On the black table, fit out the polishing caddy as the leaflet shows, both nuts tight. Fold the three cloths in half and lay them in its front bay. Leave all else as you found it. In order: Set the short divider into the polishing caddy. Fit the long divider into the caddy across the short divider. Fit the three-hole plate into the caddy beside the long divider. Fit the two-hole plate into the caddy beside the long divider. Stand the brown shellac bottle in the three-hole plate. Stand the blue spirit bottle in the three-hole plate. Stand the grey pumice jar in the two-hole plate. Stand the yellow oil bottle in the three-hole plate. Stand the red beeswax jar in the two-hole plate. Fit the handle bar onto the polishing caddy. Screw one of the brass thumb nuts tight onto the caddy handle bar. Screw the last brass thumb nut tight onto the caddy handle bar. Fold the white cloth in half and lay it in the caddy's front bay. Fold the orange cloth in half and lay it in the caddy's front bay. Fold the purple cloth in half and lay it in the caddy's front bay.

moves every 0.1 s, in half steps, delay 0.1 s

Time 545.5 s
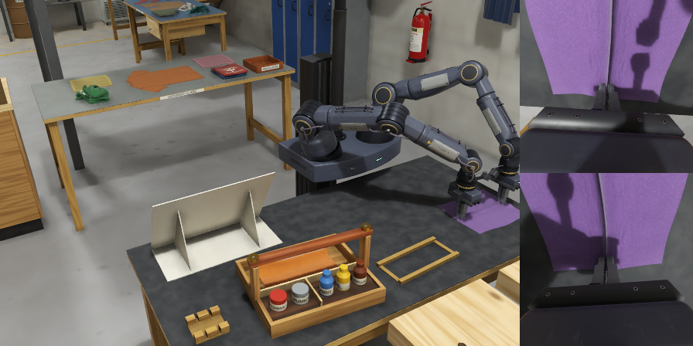C529 R677767635500600500543500410004e609669646 L724767658501600500456501590003e698654709

hold
L497504502
hold
R496506500
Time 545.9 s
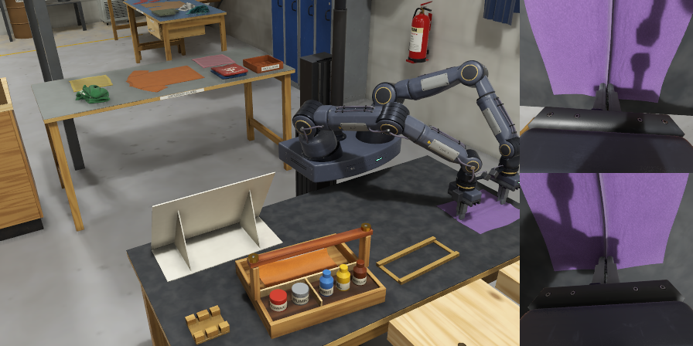C529 R677767635500600500543500410003e609669646 L724767658501600500456501590003e698654709

R497506499500500500505
hold
R496504500
hold
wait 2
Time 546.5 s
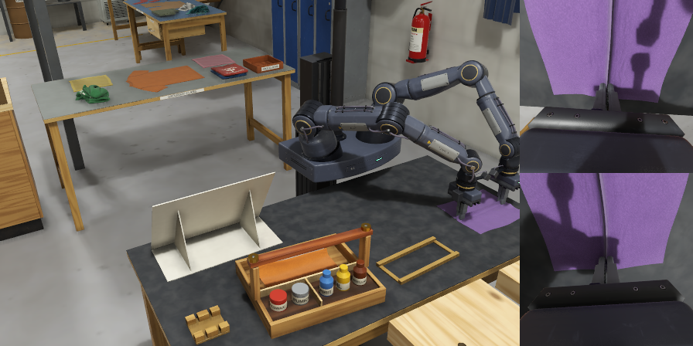C529 R677767635500600500544500410003e609669646 L724767658501600500456501590003e698654709

hold
R497500502 L498500504
R497494502 L498494504501502502500
R497480502 L497480502
R497466499 L497466499
R496452500 L496452500
